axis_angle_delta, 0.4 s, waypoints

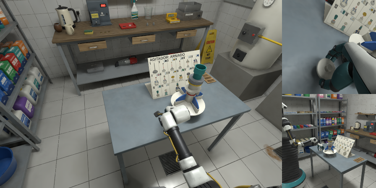R 492 -340 51, 1 0 -100, 94 -33 1, 52, tips 15 13 124, 24 80 125, 7 79 125, -10 42 56, -22 42 51. Base. Head -18 42. Camera 88 -30 733, 68 -23 -70, -31 -95 1

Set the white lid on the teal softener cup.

position: 2.8 0.6 2.3; gripper: 3.7; thumb: 0.1 1.3 -0.1; index: 0.0 -0.7 0.0; middle: 0.0 -0.5 -0.1; ring: 0.0 0.0 0.1; little: 0.0 0.0 0.0
base: 0.0 0.0 0.0
